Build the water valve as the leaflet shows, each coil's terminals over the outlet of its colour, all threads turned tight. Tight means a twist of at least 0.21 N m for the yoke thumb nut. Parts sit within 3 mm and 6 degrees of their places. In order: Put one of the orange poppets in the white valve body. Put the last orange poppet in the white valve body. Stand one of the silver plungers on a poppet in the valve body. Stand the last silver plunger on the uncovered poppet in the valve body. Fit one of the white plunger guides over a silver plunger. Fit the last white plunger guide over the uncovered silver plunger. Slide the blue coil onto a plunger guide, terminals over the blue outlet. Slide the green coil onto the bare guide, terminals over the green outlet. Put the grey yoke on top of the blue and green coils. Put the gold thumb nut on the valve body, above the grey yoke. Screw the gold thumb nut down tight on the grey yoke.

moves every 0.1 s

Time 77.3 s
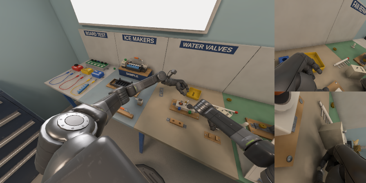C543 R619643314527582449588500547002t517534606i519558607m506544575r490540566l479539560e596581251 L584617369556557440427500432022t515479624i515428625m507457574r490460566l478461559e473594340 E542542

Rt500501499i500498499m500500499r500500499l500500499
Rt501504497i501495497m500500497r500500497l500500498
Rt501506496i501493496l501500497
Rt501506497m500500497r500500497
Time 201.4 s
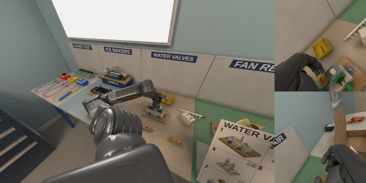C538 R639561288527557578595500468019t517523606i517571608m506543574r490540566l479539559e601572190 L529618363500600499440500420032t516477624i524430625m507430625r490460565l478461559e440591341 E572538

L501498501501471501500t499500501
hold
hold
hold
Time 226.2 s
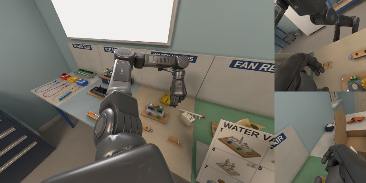C538 R639562288527557578595500468019t517523606i517571608m506543574r490540566l479539559e600572189 L549600350499600500516500599034t515478625i523429626m507428625r490460566l479461559e485538363 E572538

L534482476e532479493
L527484480
L521488484
L514492489
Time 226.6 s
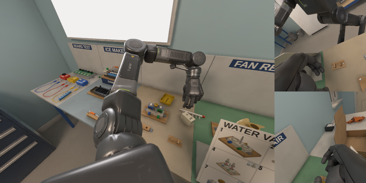C538 R638561288527557578595500468019t517523606i517571608m506543574r490540566l479539559e600572190 L563593341499600500516500599034t515478625i523429626m507428625r490460566l479461559e497531360 E572538

L506496494
hold
hold
hold
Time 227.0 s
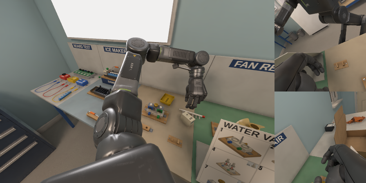C538 R638561288527557578595500468019t517523606i517571608m506543574r490540566l479539559e600572190 L565592339499600500516500599034t515478625i523429626m507428625r490460566l479461559e498530359 E572538

L499498499
hold
hold
hold
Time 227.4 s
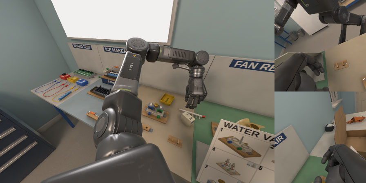C538 R638561288526557578595500468019t517523606i517571608m506543574r490540566l479539559e600572190 L565592340500600500516500599034t515478625i523429626m507428625r490460566l479461559e498530360 E572538

hold
hold
hold
hold
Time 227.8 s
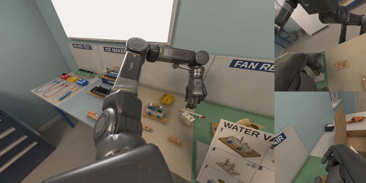C538 R638561288526557578595500468019t517523606i517571608m506543574r490540566l479539559e600572190 L565592340500600500516500599034t515478625i523429626m507428625r490460566l479461559e498530359 E572538

done
